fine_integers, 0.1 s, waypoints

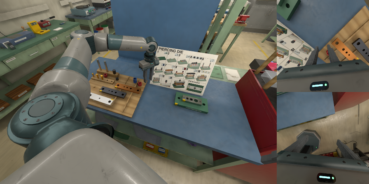R 439 -282 233, 0 0 -100, 0 -100 0, 128. L 596 396 112, 1 -1 -100, -96 28 -1, 39. Base. Head 42 48. Camera 114 53 640, 49 44 -75, 67 -74 0
43877,-28225,23314,-31408,1,27,12800,59609,39555,11245,-18829,25111,-134,3863,0,0,0,7344,8444

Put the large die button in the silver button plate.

43912,-28299,23255,-31415,1,14,12800,58239,44353,11153,-17541,26057,-5,3863,-8,11,8,7339,8444
